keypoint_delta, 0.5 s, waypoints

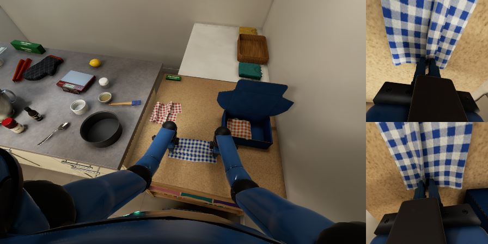R 195 921 388, -1 100 -5, 13 5 99, 12. L -71 921 421, -1 100 -5, -13 -5 -99, 12. Base. Head 7 56. Camera 938, 0 83 56, 100 0 0

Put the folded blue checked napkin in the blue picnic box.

R500500500499499489501500509 L500500500499499492500500506 B500500500
